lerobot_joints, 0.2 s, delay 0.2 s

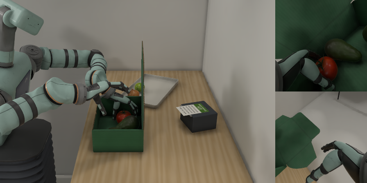R joints 13 104 20 131 70 -34 62, 502 -243 1120, 58 27 -76, 69 32 65, 81, tips 13 -10 103, 18 89 104, 3 90 105. L joints 81 48 -65 121 74 -111 127, 522 63 890, 11 -7 -99, -99 -6 -11, 77, tips 12 7 104, 18 -83 105, 4 -82 105. Torso joints 169. Base. Camera 571 -1232 1627, 0 90 -43, 100 0 0
{"right_j1.pos": 13.4, "right_j2.pos": 103.9, "right_j3.pos": 20.0, "right_j4.pos": 131.3, "right_j5.pos": 70.2, "right_j6.pos": -34.4, "right_j7.pos": 62.2, "right_grip.pos": 100, "right_thumb_x.pos": 12.7, "right_thumb_y.pos": -10.4, "right_thumb_z.pos": 103.3, "right_index_x.pos": 17.8, "right_index_y.pos": 89.0, "right_index_z.pos": 104.3, "right_middle_x.pos": 3.4, "right_middle_y.pos": 89.7, "right_middle_z.pos": 105.3, "left_j1.pos": 81.2, "left_j2.pos": 47.6, "left_j3.pos": -64.6, "left_j4.pos": 120.7, "left_j5.pos": 73.8, "left_j6.pos": -110.7, "left_j7.pos": 127.1, "left_grip.pos": 95, "left_thumb_x.pos": 12.4, "left_thumb_y.pos": 7.1, "left_thumb_z.pos": 104.1, "left_index_x.pos": 18.0, "left_index_y.pos": -82.8, "left_index_z.pos": 105.4, "left_middle_x.pos": 3.7, "left_middle_y.pos": -82.0, "left_middle_z.pos": 105.4, "t1.pos": 169.2, "forward.pos": 0.0, "left.pos": 0.0, "turn_left.pos": 0.0}

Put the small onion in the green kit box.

{"right_j1.pos": 13.4, "right_j2.pos": 103.8, "right_j3.pos": 20.0, "right_j4.pos": 131.3, "right_j5.pos": 70.3, "right_j6.pos": -34.5, "right_j7.pos": 62.1, "right_grip.pos": 100, "right_thumb_x.pos": 12.6, "right_thumb_y.pos": -10.3, "right_thumb_z.pos": 103.3, "right_index_x.pos": 17.8, "right_index_y.pos": 89.0, "right_index_z.pos": 104.3, "right_middle_x.pos": 3.4, "right_middle_y.pos": 89.6, "right_middle_z.pos": 105.3, "left_j1.pos": 83.6, "left_j2.pos": 48.4, "left_j3.pos": -63.4, "left_j4.pos": 121.2, "left_j5.pos": 77.8, "left_j6.pos": -112.3, "left_j7.pos": 127.6, "left_grip.pos": 93, "left_thumb_x.pos": 12.5, "left_thumb_y.pos": 4.9, "left_thumb_z.pos": 104.6, "left_index_x.pos": 18.0, "left_index_y.pos": -83.1, "left_index_z.pos": 105.4, "left_middle_x.pos": 3.7, "left_middle_y.pos": -82.8, "left_middle_z.pos": 105.3, "t1.pos": 169.2, "forward.pos": 0.0, "left.pos": 0.1, "turn_left.pos": 0.0}
